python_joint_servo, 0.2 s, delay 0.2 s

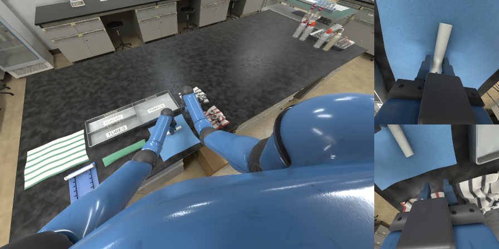R joints 1 30 67 0 -96 -90, 612 -228 855, 0 -1 -100, 100 -1 0, 34. L joints -32 35 46 0 -81 -50, 545 -73 793, 0 0 -100, -99 -15 0, 31. Torso joints 714. Base. Head -21 59. Camera 94 -25 1625, 48 -19 -86, -36 -93 0
right.servo_j([0.021, 0.517, 1.161, -0.006, -1.675, -1.578])
right.gripper.move(0.034)
left.servo_j([-0.555, 0.611, 0.803, 0.002, -1.411, -0.869])
left.gripper.move(0.031)
torso.move(0.714)
base.move(0.000, 0.000, 0.000)
head.move(-0.372, 1.030)

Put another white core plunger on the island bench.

right.servo_j([0.021, 0.518, 1.160, -0.005, -1.675, -1.578])
left.servo_j([-0.550, 0.572, 0.967, 0.002, -1.533, -0.873])
left.gripper.move(0.036)
